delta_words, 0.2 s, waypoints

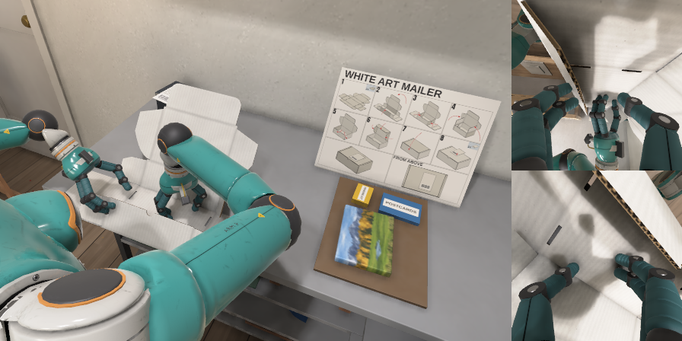R -154 683 602, -4 100 5, -92 -2 -40, 51, tips 0 -35 146, 12 34 147, -12 33 146. L -316 650 612, 66 71 -24, 33 1 94, 61, tips 0 39 145, 12 -43 146, -12 -34 146. Base. Camera 1503, 3 67 75, 100 -5 0

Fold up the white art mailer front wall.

R down 13 near 4 tipnear 1 tipleft 1 open 2t500500501i500502500m500500500 L left 5 down 1 near 4 tipaway 0 close 3t500501500i500510499m500497500 B500500500
